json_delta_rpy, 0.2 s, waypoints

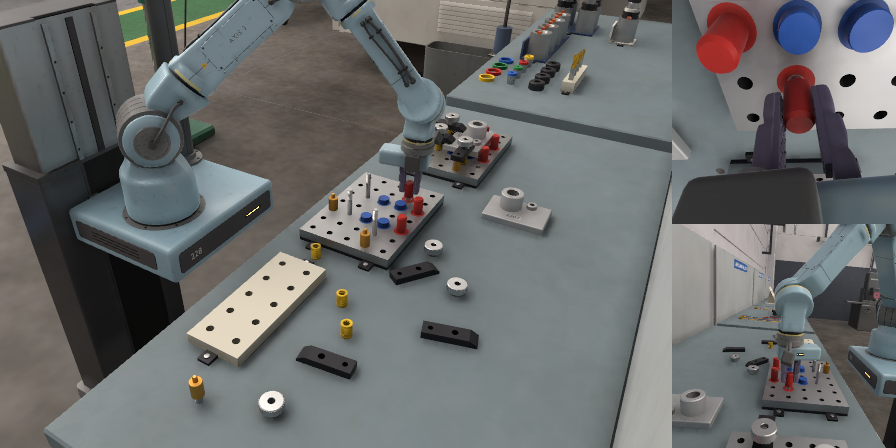R 482 318 58, 0 -1 -100, -98 -18 0, 19. Base. Camera 871 -672 667, -42 72 -56, 86 51 0

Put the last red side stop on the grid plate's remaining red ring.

{"arm": {"position": {"x": 0.1, "y": 0.0, "z": -7.6}, "rotation": {"roll": -0.1, "pitch": 0.0, "yaw": 0.1}, "grip": 0.00}}
